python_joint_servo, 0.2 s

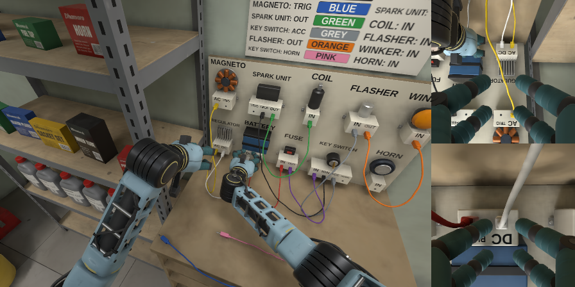R joints 38 -3 -42 49 -52 -53 -2, 706 -121 896, 89 -34 -31, 36 93 0, 22, tips 18 -18 131, 19 20 131, -19 18 131, -19 -19 131. L joints 25 7 -29 120 7 -87 -74, 547 48 1067, 74 -27 -62, 34 94 -1, 23, tips 19 20 131, 19 -20 131, -19 -20 131, -19 19 131. Torso joints 751. Base. Head 0 41. Camera 139 2 1460, 75 0 -66, 0 -100 0
right.servo_j([0.660, -0.060, -0.730, 0.853, -0.910, -0.927, -0.040])
right.gripper.move(0.022)
right.move_thumb(0.018, -0.018, 0.131)
right.move_index(0.019, 0.020, 0.131)
right.move_middle(-0.019, 0.018, 0.131)
right.move_ring(-0.019, -0.019, 0.131)
left.servo_j([0.430, 0.117, -0.506, 2.100, 0.120, -1.520, -1.285])
left.gripper.move(0.023)
left.move_thumb(0.019, 0.020, 0.131)
left.move_index(0.019, -0.020, 0.131)
left.move_middle(-0.019, -0.020, 0.131)
left.move_ring(-0.019, 0.019, 0.131)
torso.move(0.751)
base.move(0.000, 0.000, 0.000)
head.move(0.001, 0.714)

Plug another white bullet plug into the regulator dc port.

right.servo_j([0.494, -0.024, -0.668, 1.230, -0.696, -1.101, -0.366])
right.gripper.move(0.029)
right.move_thumb(0.019, -0.026, 0.132)
right.move_middle(-0.019, 0.020, 0.131)
right.move_ring(-0.019, -0.020, 0.131)
left.servo_j([0.428, 0.118, -0.507, 2.106, 0.119, -1.523, -1.284])
left.move_middle(-0.019, -0.019, 0.131)
head.move(0.003, 0.713)
